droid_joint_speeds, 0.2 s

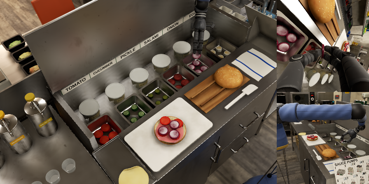R joints 96 49 -113 83 -60 49 18, 781 -284 229, -27 65 -71, -27 66 70, 4, tips 0 -14 177, 15 13 178, -15 11 178. Torso joints 787. Base. Camera 338 897 1369, 39 -51 -77, -84 -53 -7

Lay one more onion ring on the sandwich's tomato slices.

[-0.06, -0.22, 0.08, 0.11, 0.16, 0.02, 0.16, 1.00, 0.000, 0.000, 0.000, 0.000, 0.000, 0.000, 0.000, 0.000, 0.000, 0.001, 0.000, 0.000, 0.00]
